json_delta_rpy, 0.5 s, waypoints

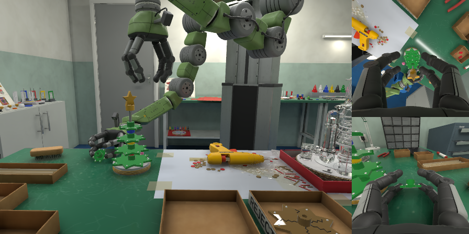R 647 -115 39, 83 55 -12, 55 -84 0, 30, tips 18 -23 146, 18 23 146, -18 25 147, -18 -24 147. L 602 94 272, 0 0 -100, 99 -14 0, 44, tips 19 30 146, 18 -30 147, -18 -30 147, -18 30 147. Base. Camera 936 532 270, -69 -70 -18, -72 70 1

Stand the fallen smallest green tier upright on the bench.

{"right": {"position": {"x": -2.9, "y": -1.8, "z": -5.0}, "rotation": {"roll": 0.0, "pitch": 0.2, "yaw": 0.0}, "grip": 0.41, "thumb": {"thumb_x": 0.0, "thumb_y": -11.0, "thumb_z": 0.0}, "index": {"index_x": 0.0, "index_y": 11.1, "index_z": 0.0}, "middle": {"middle_x": 0.0, "middle_y": 0.3, "middle_z": -2.6}, "ring": {"ring_x": 0.0, "ring_y": -0.6, "ring_z": -2.6}}, "left": {"position": {"x": 0.7, "y": 0.3, "z": -1.1}, "thumb": {"thumb_x": 0.0, "thumb_y": 0.4, "thumb_z": -0.1}, "index": {"index_x": 0.0, "index_y": -0.6, "index_z": 0.1}, "middle": {"middle_x": 0.0, "middle_y": 0.3, "middle_z": 0.0}, "ring": {"ring_x": 0.0, "ring_y": 0.2, "ring_z": 0.0}}, "base": {"forward": 0.4, "left": 0.0, "turn_left": 0.0}}
